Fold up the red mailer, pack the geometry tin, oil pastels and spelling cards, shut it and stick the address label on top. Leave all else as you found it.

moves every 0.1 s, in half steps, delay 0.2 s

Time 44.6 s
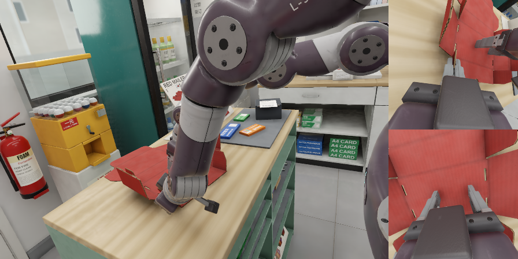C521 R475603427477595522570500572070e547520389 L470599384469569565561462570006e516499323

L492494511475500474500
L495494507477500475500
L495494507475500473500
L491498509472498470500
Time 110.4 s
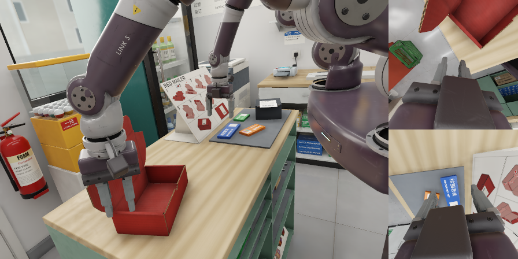C521 R521579487494600500411495545084e554465461 L455573345492600502595507532030e515472337

R523530525503500496500
R511514512
hold
hold
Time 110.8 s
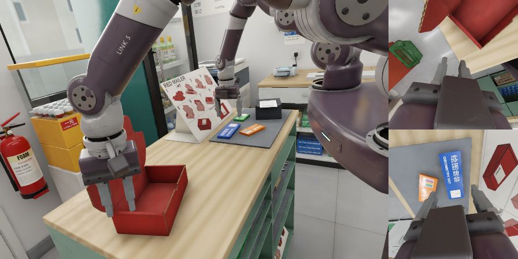C521 R529585498499600499410500544084e556470469 L455573345492600502594507532030e515472337

hold
hold
hold
hold
hold
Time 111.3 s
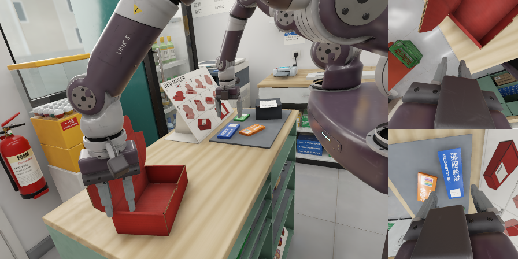C521 R530586499500600500410500544084e556471470 L455573345492600502594507532030e515472337

L504498497
hold
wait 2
R493538491500504500500
R486574484500508500500
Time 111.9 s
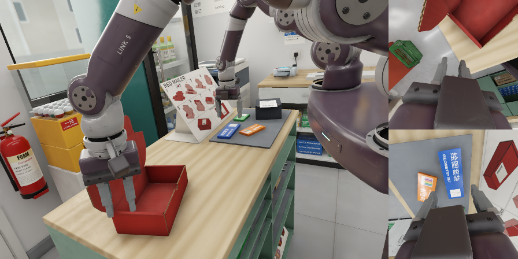C521 R530586499500600500410500544084e556471470 L455573345492600502594507532030e515472337

R489578488
R497560496
R500536498
R502520498502500502497
